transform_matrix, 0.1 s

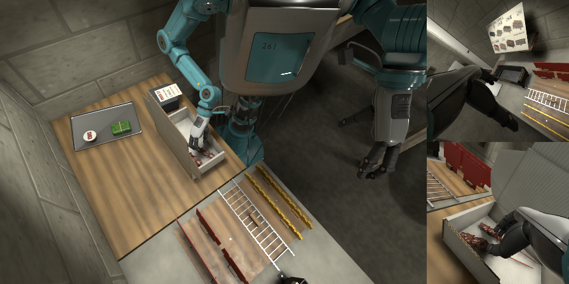R 268 -268 68, 20 10 -98, 72 -69 7, 32, tips 15 24 124, 21 72 125, 4 70 125. L 535 26 517, 0 0 -100, -100 0 0, 96, tips 15 12 123, 21 -106 124, 4 -106 125. Base. Camera 716 -309 899, -48 10 -87, 9 99 6
right matrix: 0.668 0.718 0.197 0.268 0.714 -0.693 0.102 -0.268 0.210 0.072 -0.975 0.068; gripper: 0.032; thumb: 0.015 0.024 0.124; index: 0.021 0.072 0.125; middle: 0.004 0.070 0.125
left matrix: 0.001 -1.000 -0.003 0.535 -1.000 -0.001 -0.003 0.026 0.003 0.003 -1.000 0.517; gripper: 0.096; thumb: 0.015 0.012 0.123; index: 0.021 -0.106 0.124; middle: 0.004 -0.106 0.125
base: 0.000 0.000 0.000

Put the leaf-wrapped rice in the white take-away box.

right matrix: 0.715 0.670 0.200 0.260 0.669 -0.738 0.084 -0.276 0.204 0.074 -0.976 0.107; gripper: 0.063; thumb: 0.015 0.007 0.124; index: 0.021 0.089 0.125; middle: 0.004 0.087 0.125
left matrix: 0.001 -1.000 -0.003 0.535 -1.000 -0.001 -0.003 0.025 0.003 0.003 -1.000 0.518
